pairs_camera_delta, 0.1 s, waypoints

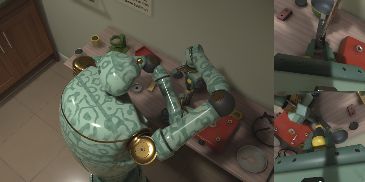R 256 -32 1366, 5 58 81, -53 -67 52, 28. L 258 73 1491, 33 -24 91, 92 30 -26, 25. Base. Camera 1308, -4 -59 -81

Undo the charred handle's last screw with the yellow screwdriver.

R: position x=+0 y=+1 z=+2 rotation rx=-1.5 ry=-15.2 rz=-21.0 grip=-27 | L: position x=+0 y=+0 z=+0 rotation rx=-0.1 ry=+0.0 rz=+0.1 grip=-25 | base forward=+0 left=+0 turn_left=+0.0
